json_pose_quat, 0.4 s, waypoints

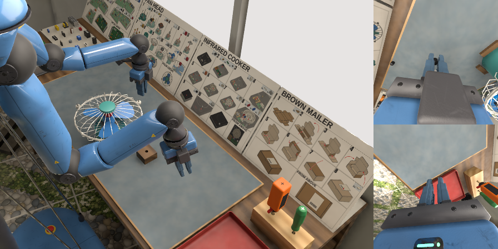R 419 -399 215, 15 -13 -98, 94 -29 18, 13. L 597 104 97, 1 0 -100, -90 -44 -1, 12. Base. Camera -65 -974 1131, 46 55 -70, 78 -62 3
{"right": {"position": [0.419, -0.399, 0.215], "rotation": [0.095, 0.802, 0.589, 0.022], "gripper": 0.013}, "left": {"position": [0.597, 0.104, 0.097], "rotation": [0.003, -0.848, 0.531, -0.002], "gripper": 0.012}, "base": [0.000, 0.000, 0.000]}

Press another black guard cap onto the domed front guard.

{"right": {"position": [0.411, -0.308, 0.220], "rotation": [0.118, 0.544, 0.831, -0.008], "gripper": 0.000}, "left": {"position": [0.556, 0.045, 0.167], "rotation": [0.000, -0.972, 0.236, 0.001], "gripper": 0.000}}
